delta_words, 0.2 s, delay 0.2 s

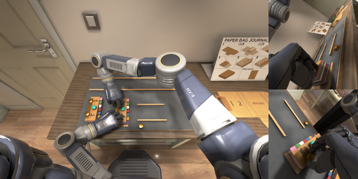R -86 520 295, 0 100 0, 43 0 -90, 19, tips 15 30 125, 24 63 125, 6 64 125, -10 40 66, -21 39 60. L -69 531 196, 40 75 53, -77 59 -25, 0, tips 21 -44 81, 17 -50 125, 6 -44 74, -10 -40 66, -22 -39 59. Base. Head 0 54. Camera 1478, 0 81 59, 100 0 0

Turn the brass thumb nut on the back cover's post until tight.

R down 1 cw 12 close 18t501512497i499497499m499496498r500500495l501501495 L down 1 tipaway 0t501500501i499497501m500500500r500500500l500501501 B500500500
